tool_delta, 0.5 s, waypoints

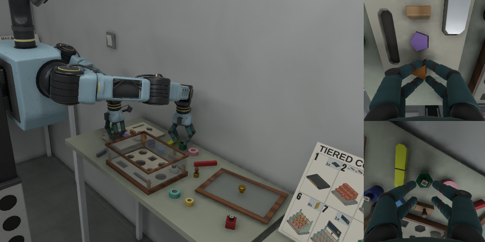R 27 651 1287, 0 100 0, 94 0 -33, 30, tips 19 -23 131, 19 23 131, -19 23 131, -19 -23 131. L -272 667 1329, 0 100 0, 68 0 -74, 2, tips 19 8 131, 19 -10 130, -19 -9 130, -19 9 130. Base. Camera 704, 2 40 92, 100 -4 0

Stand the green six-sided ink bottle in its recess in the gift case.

R500500514500500500485t500507500i500493500m500491500r500507500 L500501510500500500498t500497499i500504499m500504499r500496499 B500500500
